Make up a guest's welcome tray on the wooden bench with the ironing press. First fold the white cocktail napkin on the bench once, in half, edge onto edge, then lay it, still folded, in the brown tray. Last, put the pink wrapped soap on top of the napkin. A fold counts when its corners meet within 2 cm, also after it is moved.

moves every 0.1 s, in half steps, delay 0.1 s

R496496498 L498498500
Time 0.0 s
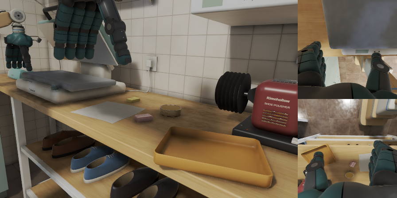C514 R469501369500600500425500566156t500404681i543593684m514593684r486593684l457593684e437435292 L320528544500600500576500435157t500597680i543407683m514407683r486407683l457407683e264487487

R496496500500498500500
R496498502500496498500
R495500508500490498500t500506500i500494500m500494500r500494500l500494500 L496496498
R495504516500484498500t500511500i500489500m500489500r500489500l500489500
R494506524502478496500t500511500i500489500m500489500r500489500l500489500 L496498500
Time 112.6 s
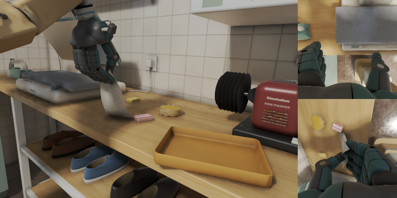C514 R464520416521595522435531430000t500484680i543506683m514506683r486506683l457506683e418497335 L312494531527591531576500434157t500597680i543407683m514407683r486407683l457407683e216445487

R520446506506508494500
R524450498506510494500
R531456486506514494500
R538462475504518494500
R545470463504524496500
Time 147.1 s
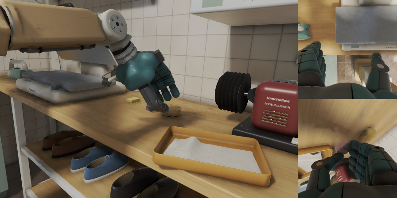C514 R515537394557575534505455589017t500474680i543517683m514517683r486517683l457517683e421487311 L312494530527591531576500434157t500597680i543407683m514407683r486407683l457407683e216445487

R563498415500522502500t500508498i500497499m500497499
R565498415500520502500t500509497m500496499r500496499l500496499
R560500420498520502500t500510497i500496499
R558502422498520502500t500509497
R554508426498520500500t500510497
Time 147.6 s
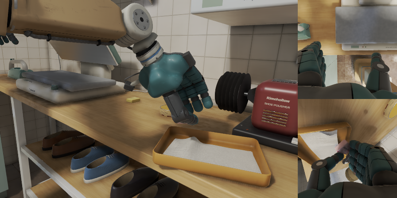C514 R533538372561576522523456587016t500475679i543517683m514517683r486517683l457517683e427478307 L312494530527591531576500434157t500597680i543407683m514407683r486407683l457407683e216445487

R549512432498518500500t500511496i500495498m500495498r500495498l500495498
R538520447498514500500
R527526462498510500500
R514532479
R503530492500502498500
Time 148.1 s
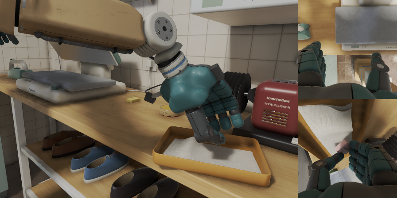C514 R544545359562577515533457584016t500475679i543517683m514517683r486517683l457517683e430477311 L313494530527591531576500434157t500597680i543407683m514407683r486407683l457407683e216445487

R496526498
R496518500t500508498i500496499m500496499r500496499l500496499
R496510500t500504499i500498499m500498499r500498499l500498499
R498504500t500503500i500499500m500499500r500499500l500499500
hold
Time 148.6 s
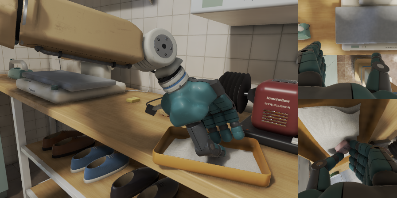C514 R544550358563576515534457584017t500474680i543517683m514517683r486517683l457517683e429480313 L312494530527591531576500434157t500597680i543407683m514407683r486407683l457407683e216445487

Rt500504499
hold
R496496500
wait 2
R496496500
R494494502
hold
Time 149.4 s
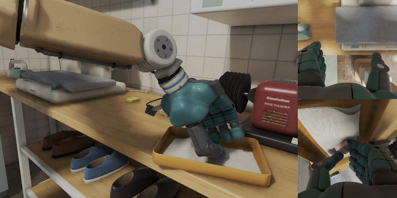C514 R543550358563576514534457584018t500474680i543518684m514518684r486518684l457518684e429480313 L312494530527591531576500434157t500597680i543407683m514407683r486407683l457407683e216445487

hold
R498496500
hold
Rt500507498i500497499m500496499r500496499l500496499
R498498500t500509497
Rt500504498i500498499m500498499r500498499l500498499
R496500500t500499500i500501500m500501500r500501500l500501500
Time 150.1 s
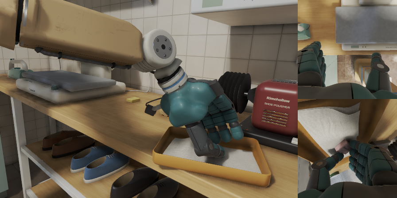C514 R543550359563576514533457584017t500474680i543517683m514517683r486517683l457517683e429480314 L312494530527591531576500434157t500597680i543407683m514407683r486407683l457407683e216445487

Rt500498500i500502500m500502500r500502500l500502500
Rt500498500i500502500m500502500r500502500l500502500
Rt500498500i500502500m500502500r500502500l500502500
R498494498t500497500i500503500m500503500r500503500l500503500
R498488500t500494500i500510500m500510500r500508500l500508500
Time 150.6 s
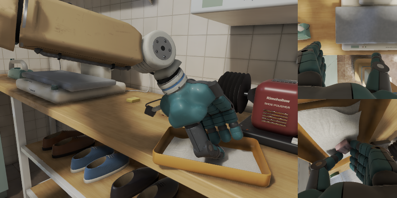C514 R543551359563576515533457584022t500472680i543520684m514520684r486520684l457520684e428480314 L312494530527591531576500434157t500597680i543407683m514407683r486407683l457407683e216445487

R498480500i500508500m500509500
R498468500t500497501m500505500
R496456498t500501501i500502500
R494446498500498500500t500496500i500506500m500506500r500506500l500506500
R488442495500494500500t500494500i500509500m500509500r500509500l500509500
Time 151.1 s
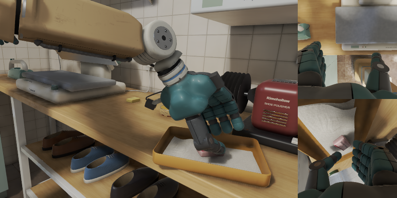C514 R543544359563576515533457584035t500467681i543528684m514528684r486528684l457528684e429476309 L313494530527591531576500434157t500597680i543407683m514407683r486407683l457407683e216445487

R481432492500486500500
R473422490500478500500
R467418489500474502500t500497500
R467424489500476502500
R473438492500480500500
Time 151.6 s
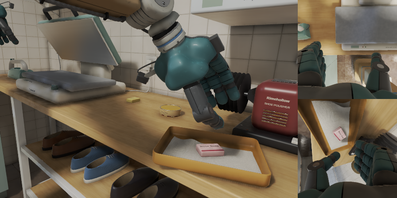C514 R538527357560577523521457588049t500462680i543536684m514536684r486536684l457536684e429463296 L312494530527591531576500434157t500597680i543407683m514407683r486407683l457407683e216445487

R480456494500486500500
R490474497502492500500
R496486500
hold
R496496500
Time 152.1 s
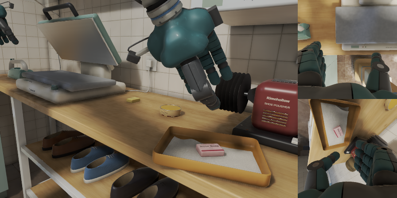C514 R534518356557576530511457589050t500461680i543537684m514537684r486537684l457537684e430451288 L312494530527591531576500435157t500597680i543407683m514407683r486407683l457407683e216446487

hold
R492496503500498500500
R485494511500496500500
R476494526500494500500
R463494541500490500500
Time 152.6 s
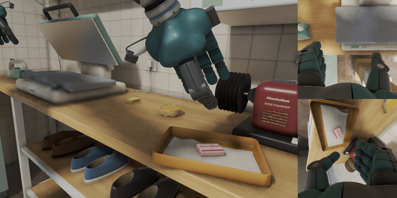C514 R532518358556577531510457590050t500461680i543537684m514537684r486537684l457537684e430451288 L312493530527591531576500434157t500597680i543407683m514407683r486407683l457407683e216446487

R454494553500486500500
R449494556500484500500
R447494558500484500500
R447494558500486500500
R449496558500486500500
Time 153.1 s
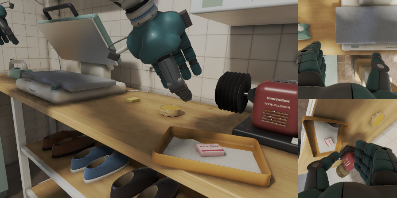C514 R518518375552577538497457590050t500461680i543537684m514537684r486537684l457537684e428455289 L312494530527591531576500434157t500597680i543407683m514407683r486407683l457407683e216446487

R452496554500484500500
R458496545502486500500
R472494530502492500500
R483496517
R492496505500498500500
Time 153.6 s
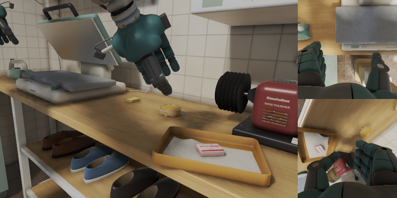C514 R510518385548576543488457590050t500461680i543537684m514537684r486537684l457537684e427459290 L312494530527591531576500434157t500597680i543407683m514407683r486407683l457407683e216446487

hold
hold
hold
hold
R502506496502498500500
R509518493504498502500
